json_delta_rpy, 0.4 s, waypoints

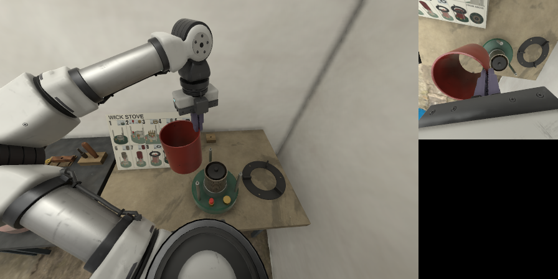R 588 21 381, 1 1 -100, 41 -91 0, 4. Base. Camera 251 -3 666, 70 -3 -71, -4 -100 0

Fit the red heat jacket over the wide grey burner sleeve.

{"arm": {"position": {"x": -10.9, "y": -87.4, "z": 21.2}, "rotation": {"roll": 0.4, "pitch": 0.2, "yaw": -0.3}, "grip": 0.00}, "base": {"forward": -0.5, "left": 0.2, "turn_left": 0.0}}
